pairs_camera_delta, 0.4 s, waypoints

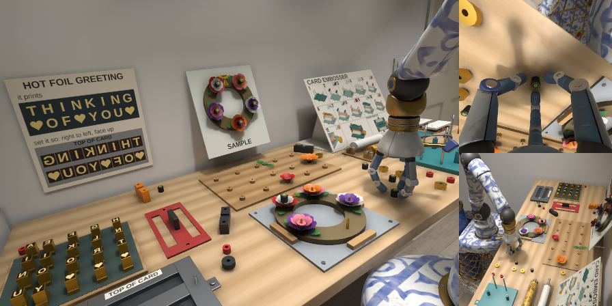R 407 86 631, 10 95 31, -87 23 -44, 34, tips 0 -25 146, 22 13 146, -21 12 146. Base. Camera 344, -9 -94 -32

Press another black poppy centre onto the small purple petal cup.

position x=+0 y=+0 z=+0 rotation rx=+0.0 ry=-0.4 rz=-0.2 grip=-15 thumb thumb_x=+0 thumb_y=+9 thumb_z=+0 index index_x=-7 index_y=-4 index_z=+0 middle middle_x=+7 middle_y=-3 middle_z=+0 | base forward=+0 left=+1 turn_left=+0.0
